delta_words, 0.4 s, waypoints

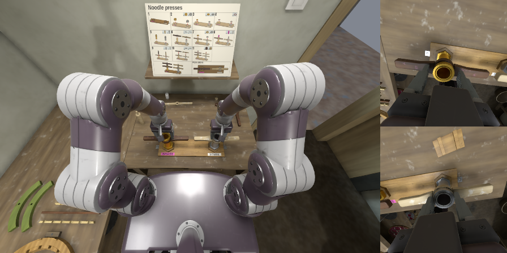R 146 612 337, 0 100 -1, 100 0 1, 51. L -134 611 338, 0 100 0, 100 0 -4, 70. Base. Head 0 57. Camera 759, 0 84 55, 100 0 0

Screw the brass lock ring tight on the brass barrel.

R down 1 away 1 tipaway 1 cw 52 close 5 L right 1 down 1 ccw 52 B500500500 E499500
